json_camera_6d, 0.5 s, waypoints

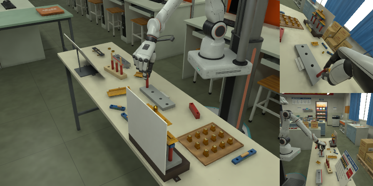R 40 -100 1483, -2 89 47, -50 39 -77, 2, tips 22 50 176, 23 82 178, 9 64 89, -15 61 80, -31 59 72. Base. Camera 781, -2 -86 -52
{"arm": {"position": [0.040, -0.100, 1.483], "rotation": [0.864, 0.246, -0.440, -0.504, 0.395, -0.768], "gripper": 0.002, "thumb": [0.022, 0.050, 0.176], "index": [0.023, 0.082, 0.178], "middle": [0.009, 0.064, 0.089], "ring": [-0.015, 0.061, 0.080], "little": [-0.031, 0.059, 0.072]}, "base": [0.000, 0.000, 0.000]}

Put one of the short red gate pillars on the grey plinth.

{"arm": {"position": [0.040, -0.096, 1.485], "rotation": [0.864, 0.247, -0.439, -0.503, 0.394, -0.769], "gripper": 0.001, "thumb": [0.023, 0.062, 0.173], "index": [0.024, 0.072, 0.175], "middle": [0.009, 0.064, 0.089], "ring": [-0.015, 0.061, 0.079], "little": [-0.030, 0.059, 0.073]}, "base": [0.000, 0.000, 0.000]}
